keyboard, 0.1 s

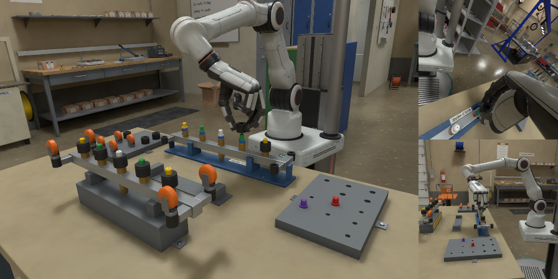R 84 253 842, 2 100 0, 99 -2 -11, 22, tips 22 44 176, 33 86 178, 9 86 178, -14 61 80, -31 59 72. Base. Camera 402, -2 33 94, 100 5 0

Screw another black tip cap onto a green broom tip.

> f3 x15
